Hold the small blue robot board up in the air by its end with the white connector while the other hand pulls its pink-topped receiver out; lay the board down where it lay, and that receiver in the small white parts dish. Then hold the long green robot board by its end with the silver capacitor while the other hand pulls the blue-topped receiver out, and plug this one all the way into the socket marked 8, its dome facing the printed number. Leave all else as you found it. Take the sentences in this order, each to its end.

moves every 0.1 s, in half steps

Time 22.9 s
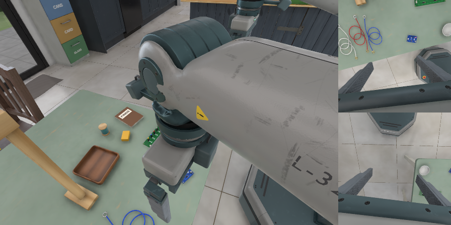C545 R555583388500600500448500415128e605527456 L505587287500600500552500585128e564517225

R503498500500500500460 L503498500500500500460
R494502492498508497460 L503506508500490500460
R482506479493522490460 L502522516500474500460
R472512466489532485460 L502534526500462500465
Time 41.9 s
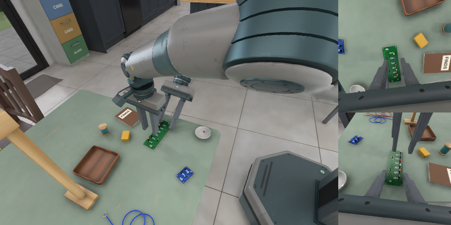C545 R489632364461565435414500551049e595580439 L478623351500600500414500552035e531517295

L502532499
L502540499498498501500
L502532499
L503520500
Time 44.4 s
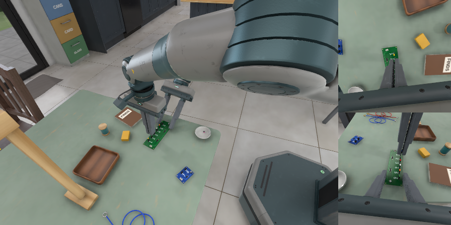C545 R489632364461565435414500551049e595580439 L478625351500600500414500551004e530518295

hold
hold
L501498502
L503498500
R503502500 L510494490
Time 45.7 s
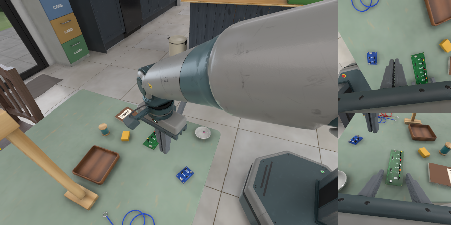C545 R489632364462566435414500551066e595579439 L493619325499600500422499562004e539510268

R503462500 L556506407499528498500
R503436500 L548514423499524498500
R504420502 L536516441499520498500
R504414502 L523510463
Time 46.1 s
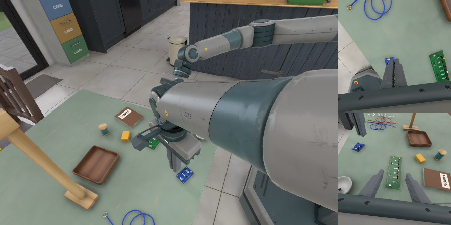C545 R489621364461566436414500552066e594574441 L501621312500600501431500573004e545512252

R504426502
R503450500
hold
hold
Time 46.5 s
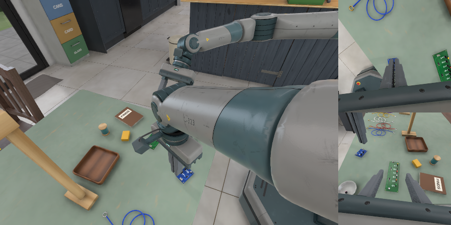C545 R489613364462566436414500551066e594568442 L501622311500600500432500573004e546513250

hold
hold
L519504516
L535510531
L543518538
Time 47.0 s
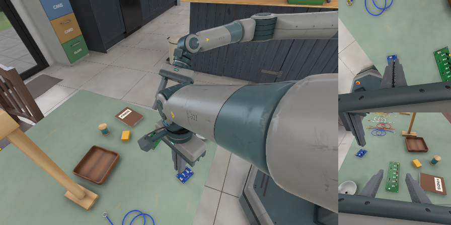C545 R489613364462566435414500551066e594568442 L505623314500600500432500573004e545512252

L538520534
L527522523
L515520511
L508516504
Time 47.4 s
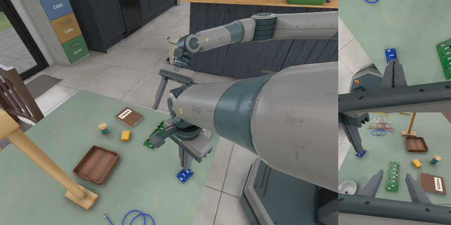C545 R489613364462566435414500551066e594568442 L509627317500600500432500573004e544512255

L503510500
hold
hold
L503498500
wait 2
L503500500
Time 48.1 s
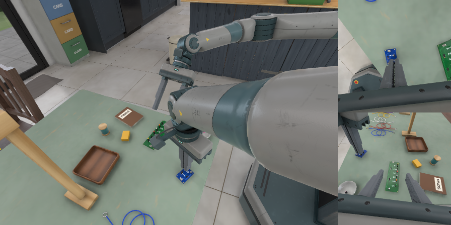C545 R489613364462566435414500551066e594568442 L509628317500600500432500573004e543512256

L503502500
L503504500
L503504500
L503504500
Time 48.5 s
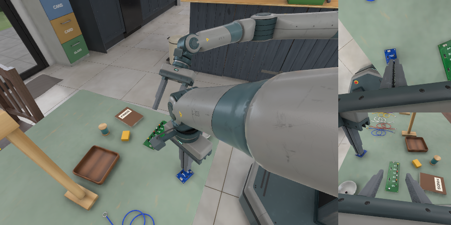C545 R489613364462566435414500551066e594568442 L509629317500600500432500573004e543513256

L503504500
L503506500
L503508500
L503508500
